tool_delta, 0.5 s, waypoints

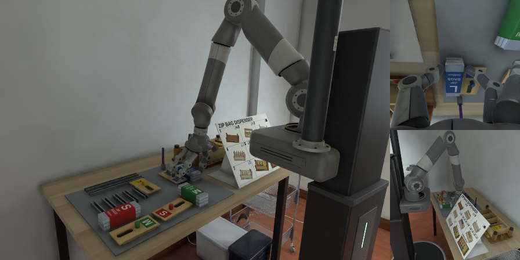R 8 435 1030, -11 99 6, -73 -4 -69, 50, tips 0 -37 176, 30 124 157, 0 35 178, -30 124 157. Base. Camera 493, 0 24 97, 100 -2 0

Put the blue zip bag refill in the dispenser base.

R501500501500500500491t500504500i500499501m500495500r500499500
